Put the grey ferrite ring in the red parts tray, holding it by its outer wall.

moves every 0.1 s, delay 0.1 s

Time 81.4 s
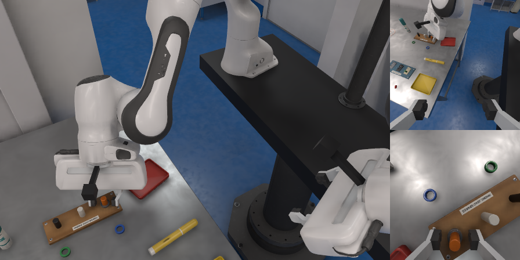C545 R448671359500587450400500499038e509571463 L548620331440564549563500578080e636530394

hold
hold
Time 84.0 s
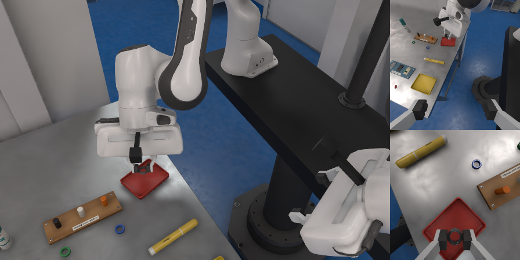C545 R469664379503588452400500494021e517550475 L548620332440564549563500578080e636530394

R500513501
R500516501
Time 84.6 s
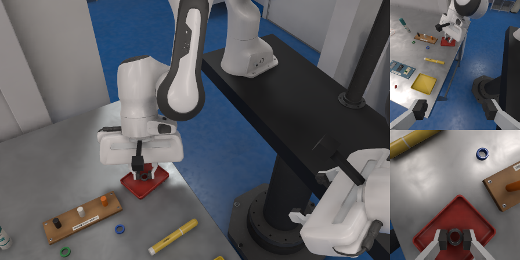C545 R469672379503588452400500494021e514554472 L547620331440564549563500578080e636530394

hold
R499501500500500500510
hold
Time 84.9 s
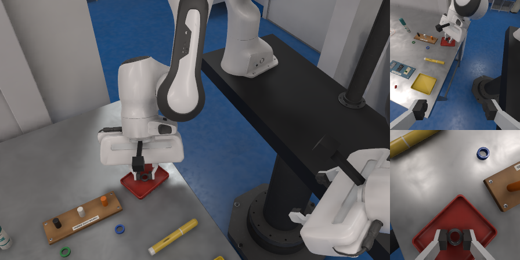C545 R469672379503588452400500494021e514554472 L548620332440564549563500578080e636530394

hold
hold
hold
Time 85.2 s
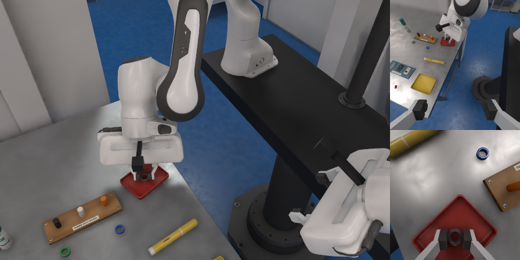C545 R469672379503588452400500494022e513555472 L548620332440564549563500578080e636530394

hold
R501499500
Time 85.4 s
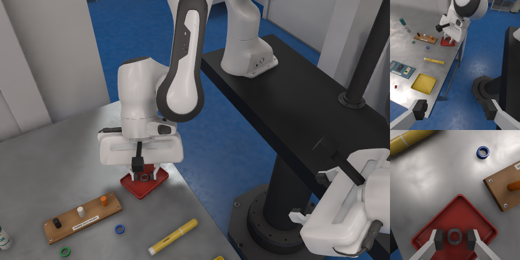C545 R469672379503588452400500494031e513555472 L548620331440564549563500578080e636530394

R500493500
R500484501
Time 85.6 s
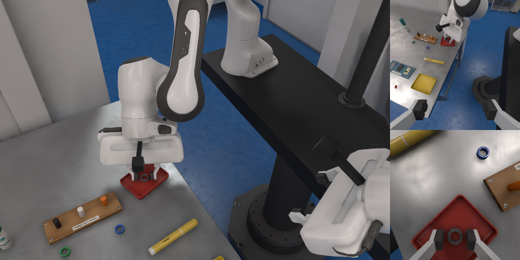C545 R469672379503588452400500494031e513555472 L547620331440564549563500578080e636530394

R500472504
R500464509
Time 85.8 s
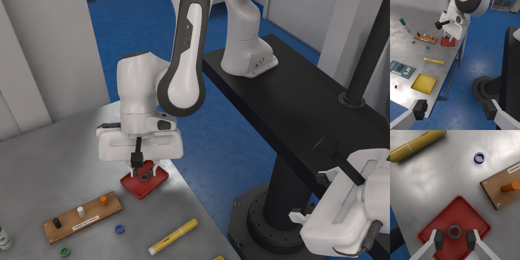C545 R469667379502588452400500494031e515553474 L547620331440564549563500577080e636530394

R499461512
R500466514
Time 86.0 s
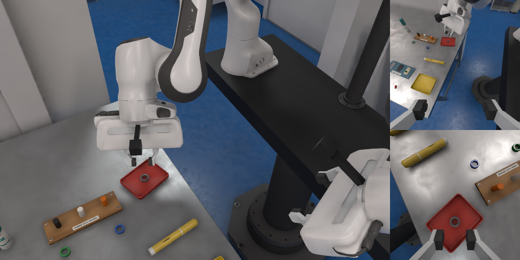C545 R469659382502588452400500494031e518548478 L548620331440564549563500577080e636530394

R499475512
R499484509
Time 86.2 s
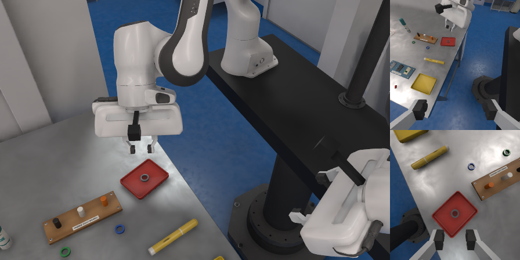C545 R469652385502588452400500494031e520543482 L548620331440564549563500577080e636530394

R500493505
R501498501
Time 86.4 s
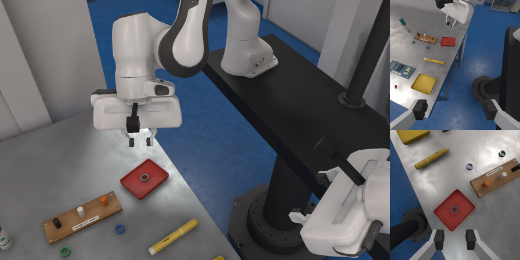C545 R469649386502588452400500494031e522540485 L548620331440564549563500577080e636530394

hold
hold
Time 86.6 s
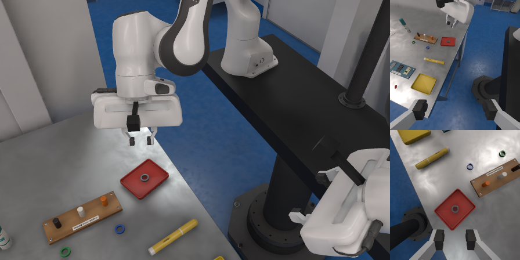C545 R469649386503588452400500494031e522540486 L547620332440564549563500577080e636530394

hold
hold
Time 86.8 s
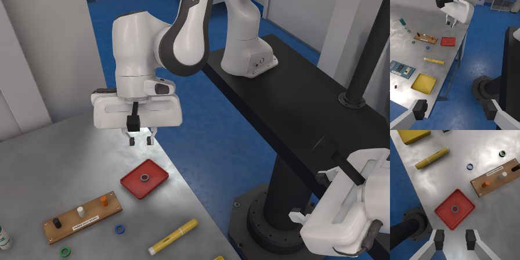C545 R469649386503588452400500494031e522540486 L547620332440564549563500577080e636530394

hold
hold
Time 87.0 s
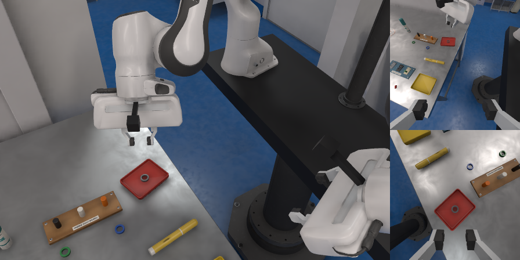C545 R469649386503588452400500494031e522540486 L548620332440564549563500578080e636530394

hold
hold
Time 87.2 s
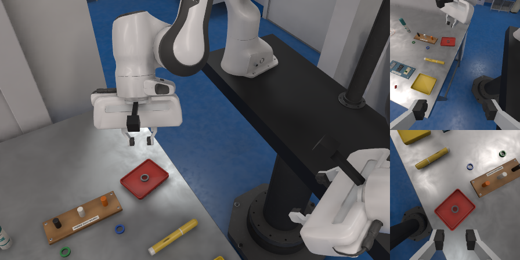C545 R469649386503588452400500494031e522540486 L548620332440564549563500578080e636530394

done
